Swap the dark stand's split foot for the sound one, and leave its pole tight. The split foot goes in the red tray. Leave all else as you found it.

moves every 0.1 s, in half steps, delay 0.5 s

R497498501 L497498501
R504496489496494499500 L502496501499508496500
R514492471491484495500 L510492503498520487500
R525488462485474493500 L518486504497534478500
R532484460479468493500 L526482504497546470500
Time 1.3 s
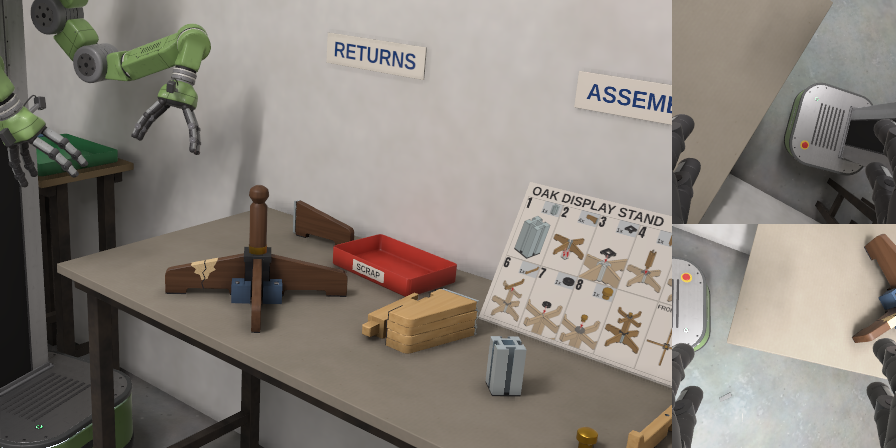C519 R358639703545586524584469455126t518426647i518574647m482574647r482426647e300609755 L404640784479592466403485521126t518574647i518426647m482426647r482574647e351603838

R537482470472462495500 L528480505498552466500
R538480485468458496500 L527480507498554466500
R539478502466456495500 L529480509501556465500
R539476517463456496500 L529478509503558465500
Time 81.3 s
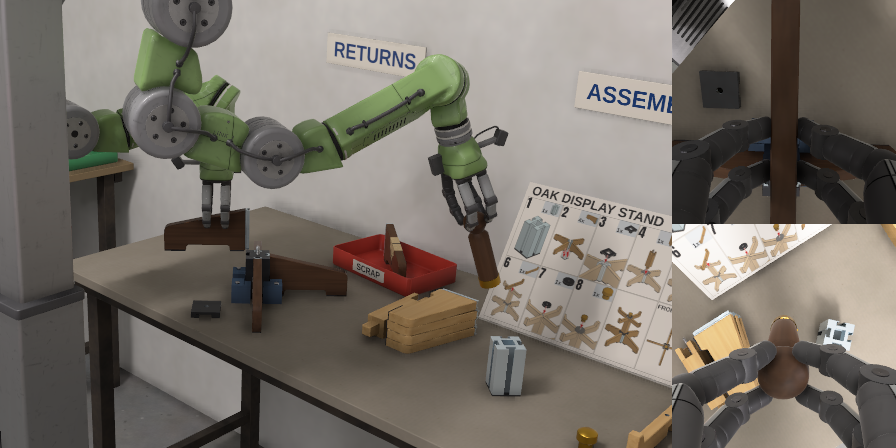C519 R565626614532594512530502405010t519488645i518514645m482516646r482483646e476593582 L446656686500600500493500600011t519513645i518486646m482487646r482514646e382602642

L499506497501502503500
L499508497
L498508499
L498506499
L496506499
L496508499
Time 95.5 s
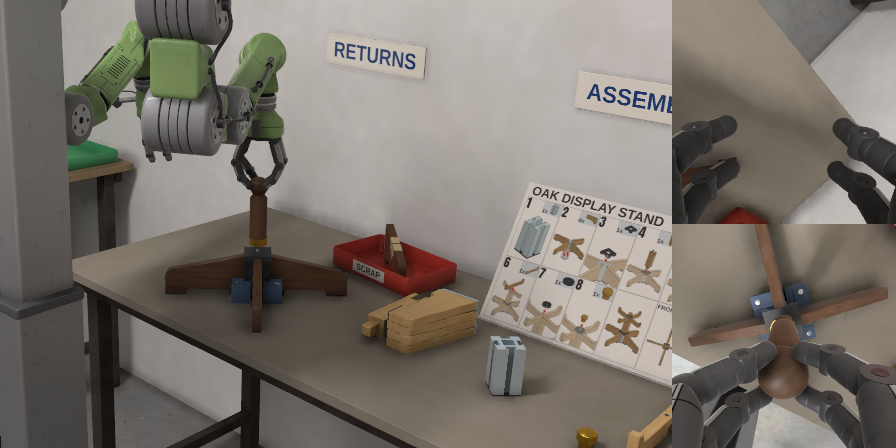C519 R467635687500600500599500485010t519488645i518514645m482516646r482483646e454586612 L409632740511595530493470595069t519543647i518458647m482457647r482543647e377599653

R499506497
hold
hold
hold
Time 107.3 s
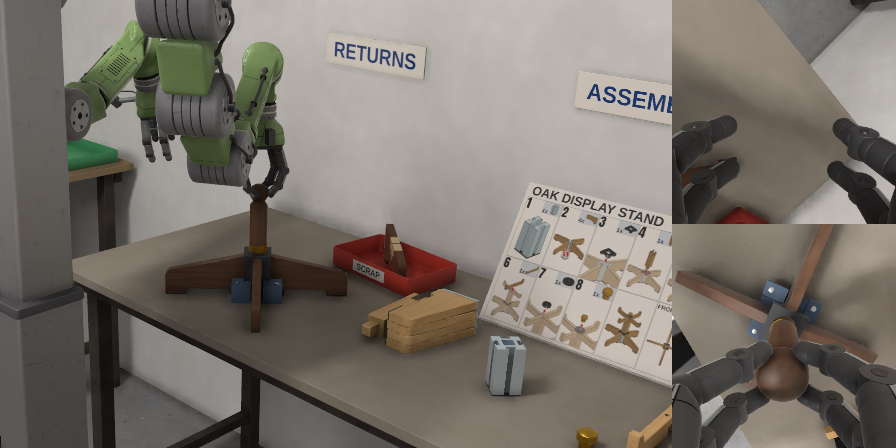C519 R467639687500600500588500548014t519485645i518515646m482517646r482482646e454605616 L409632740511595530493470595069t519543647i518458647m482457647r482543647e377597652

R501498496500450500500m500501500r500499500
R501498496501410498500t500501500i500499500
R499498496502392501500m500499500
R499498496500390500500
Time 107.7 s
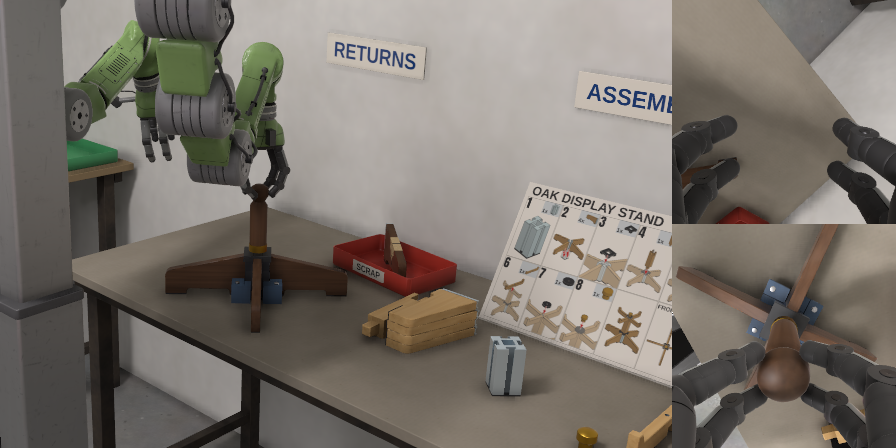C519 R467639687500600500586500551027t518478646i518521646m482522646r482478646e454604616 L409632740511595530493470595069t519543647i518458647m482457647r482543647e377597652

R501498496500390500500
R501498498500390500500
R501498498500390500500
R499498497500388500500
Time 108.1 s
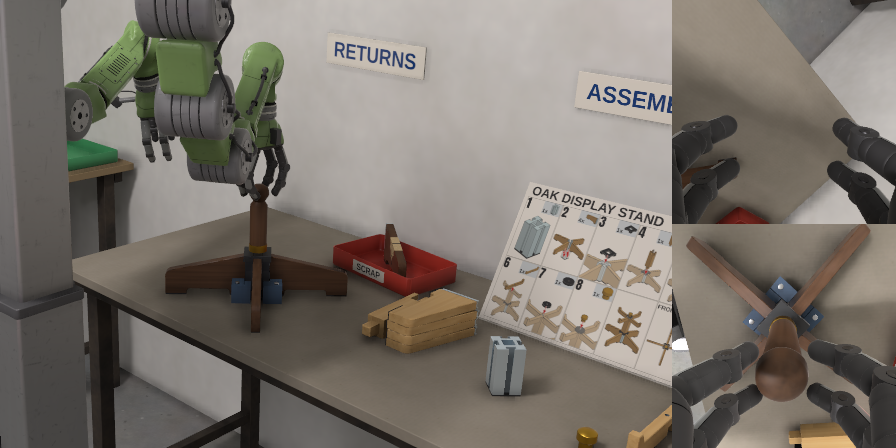C519 R467639687500600500553500585034t518475647i518525647m482525646r482475646e454603616 L409632740511595530493470595069t519543647i518458647m482457647r482543647e377597652

R499500497500388500500
R501498496500390500500
R501498496500390500500
R499498497500390500500
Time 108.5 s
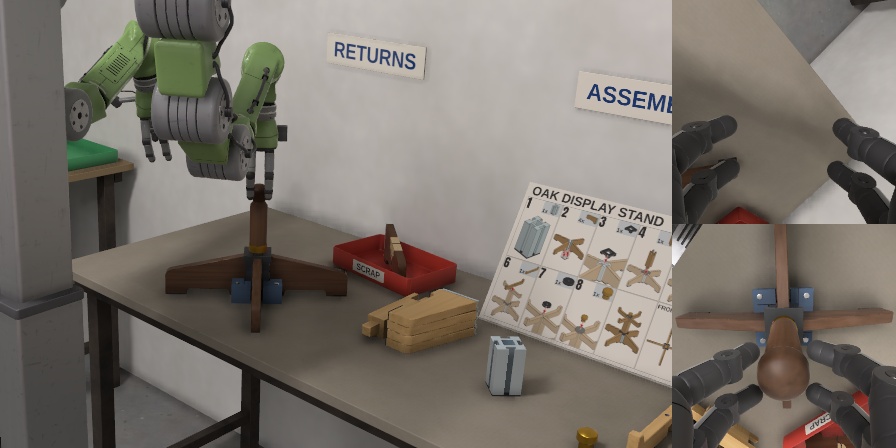C519 R467639687500600500474500596033t518475647i518525647m482525647r482475646e454601615 L409632740511595530493470595069t519543647i518458647m482457647r482543647e377597652

R499500497500390500500
R501500496500388500500
R501498496500388500500
R501498498500390500500
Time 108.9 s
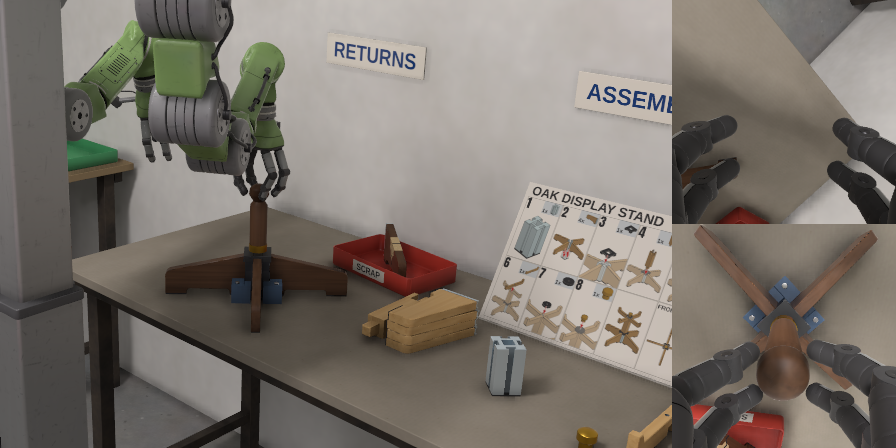C519 R467639687500600500411500545033t518475647i518525647m482525647r482475646e454598614 L409632740511595530493470595069t519543647i518458647m482457647r482543647e377597652

R499498497500390500500
R499498497502390501500
R499498496502390501500
R501498496500390500500
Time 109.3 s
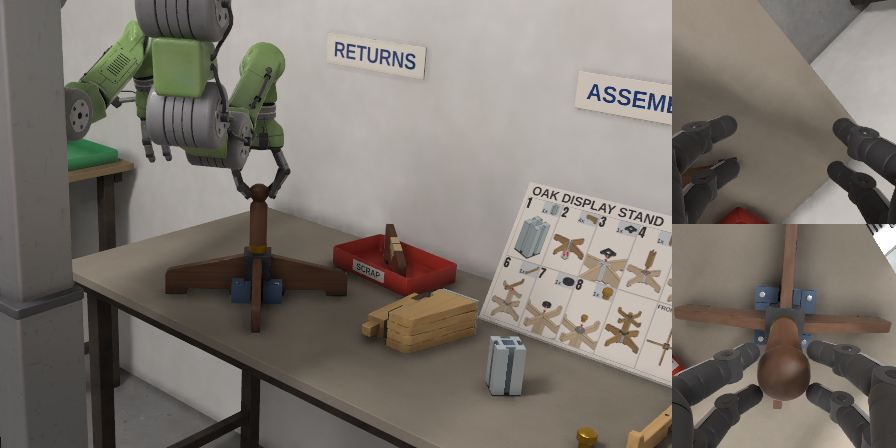C519 R467639687500600500404500473033t518475647i518525647m482525647r482475646e454596614 L409632740511595530493470595069t519543647i518458647m482457647r482543647e377597652

R501498496500388500500
R501500498500388500500
R501500498500390500500
R499498497500390500500
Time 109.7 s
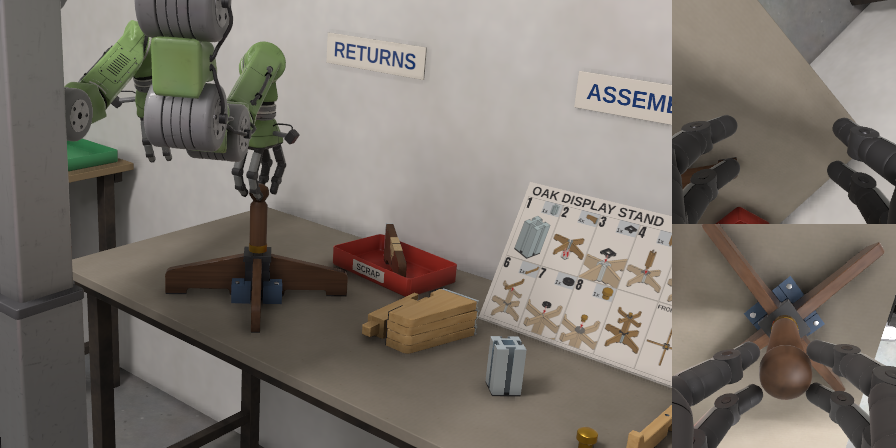C519 R467639687500600500455500411033t518475647i518525647m482525647r482475646e454593613 L409632740511595530493470595069t519543647i518458647m482457647r482543647e377597652

R499498496502390501500
R501498496502398501500
R501498498500436500500
R501498498500476500500
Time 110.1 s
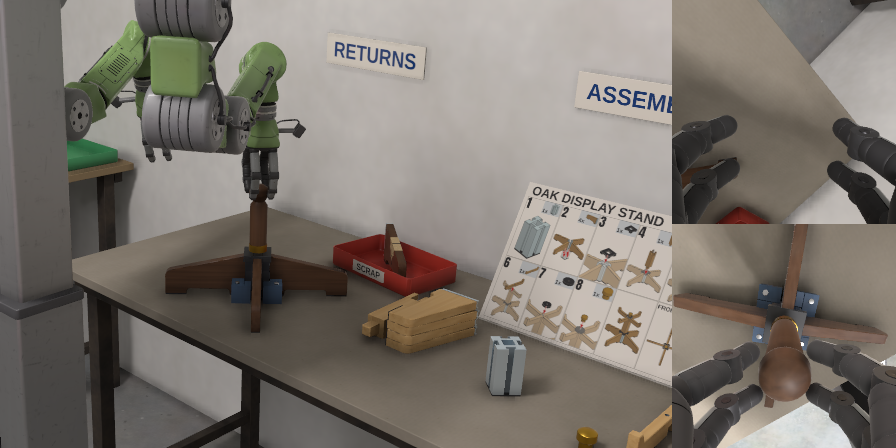C519 R467639687500600500546500411033t518475647i518525647m482525647r482475646e454588612 L409632740511595530493470595069t519543647i518458647m482457647r482543647e377597652

Re499472496
hold
hold
R499498496500504500500t500503500i500497500m500497500r500502500
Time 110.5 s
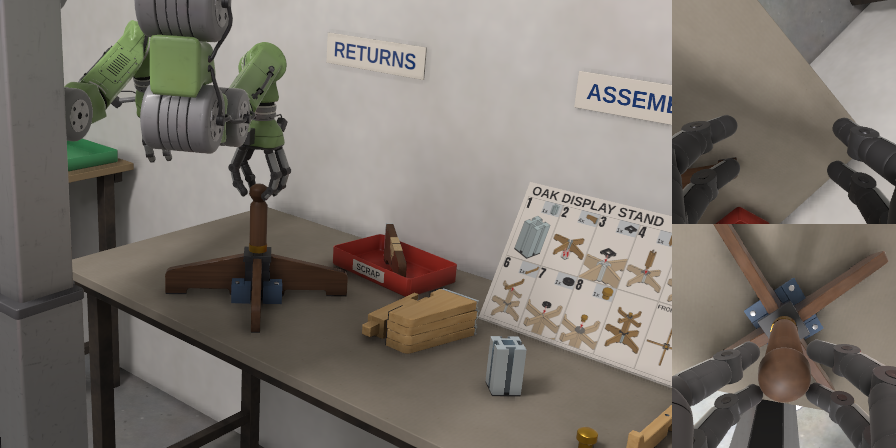C519 R467639687500600500592500462033t518475647i518525647m482525647r482475646e454586611 L409632740511595530493470595069t519543647i518458647m482457647r482543647e377597652

R499498496500506500500t500505500i500495500m500495500r500505500
Rt500505500i500495500m500495500
R501500498500504500500t500505500i500495500m500495500r500505500
R501500498500506500500t500505500i500495500m500495500r500505500
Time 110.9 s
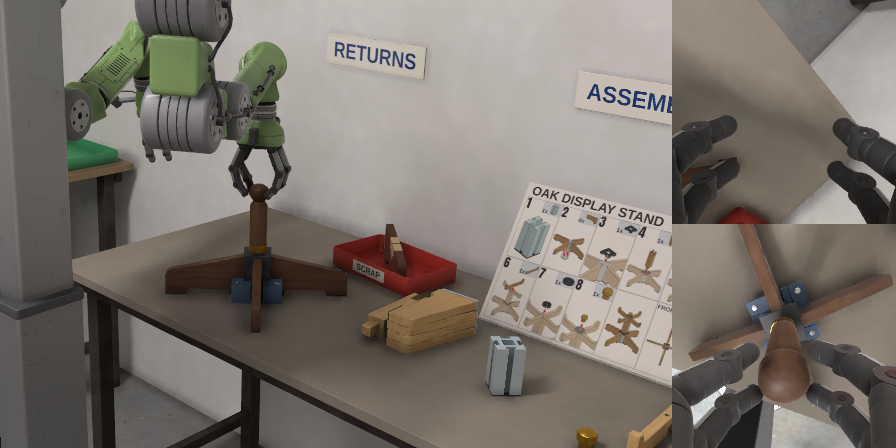C519 R467639687500600500596500472033t518475647i518525647m482525647r482475646e454583612 L409632740511595530493470595069t519543647i518458647m482457647r482543647e377597652

R499498497500506500500t500505500i500495500m500500499r500499500
R499500497500506500500t500503499i500496499m500495498r500504499
R501500498502512501500t500508496i500488495m500485495r500513495
R501500496502550501500t500512495i500482492m500480493r500519493
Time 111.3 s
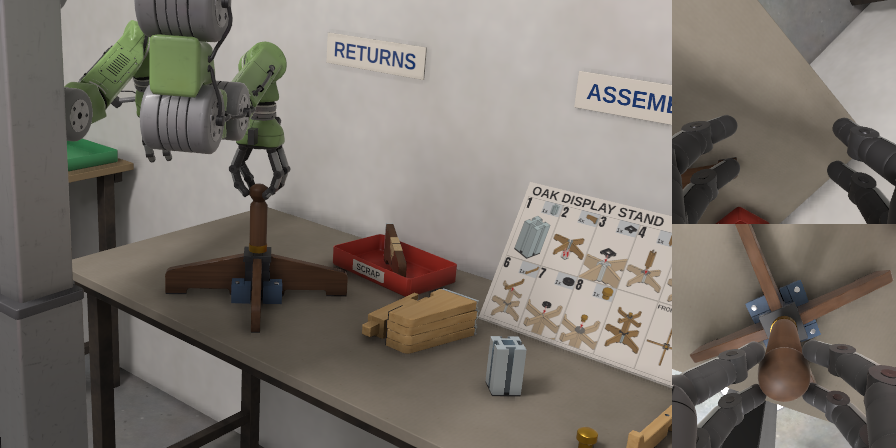C519 R467639687500600500595500469024t518480647i518520647m482521647r482479646e454584612 L409632740511595530493470595069t519543647i518458647m482457647r482543647e377597652

R499500496500590500500
R499498497500606500500t500511496m500481493r500518493
R499500497500610500500t500512495i500482493m500479492r500520492
R501500498500610500500t500514494i500479491m500477490r500522491
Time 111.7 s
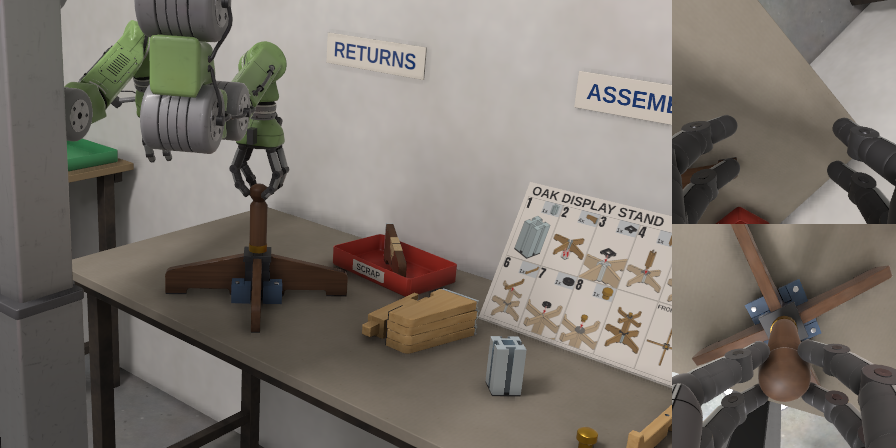C519 R467639687500600499594500465019t518483647i518518647m482521647r482480647e454584612 L409632740511595530493470595069t519543647i518458647m482457647r482543647e377597652

R499500497500610500500i500478490m500476490r500523490
R499500497500610500500t499514494m500476489
R499500497500610500500
R500500500500612500500
